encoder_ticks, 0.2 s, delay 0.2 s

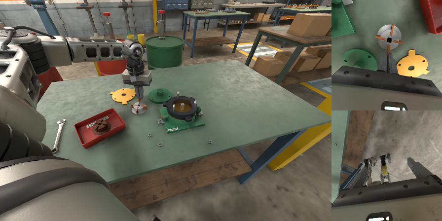R joints 118 58 -95 122 -67 98 -115, 341 -215 1067, 0 0 -100, 0 -100 0, 110. L joints 99 68 -110 86 -86 79 -137, 455 424 898, 0 0 -100, -43 90 0, 4. Torso joints 393. Base. Head 34 43. Camera 109 46 1271, 61 41 -68, 56 -83 0
3390,2709,971,3436,1283,3166,739,110,3174,2818,802,3029,1072,2949,489,4,393,0,0,2048,2436,2537

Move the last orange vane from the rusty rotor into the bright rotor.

3390,2709,971,3436,1283,3166,739,110,3163,2815,800,3027,1070,2938,490,0,393,0,0,2048,2435,2537
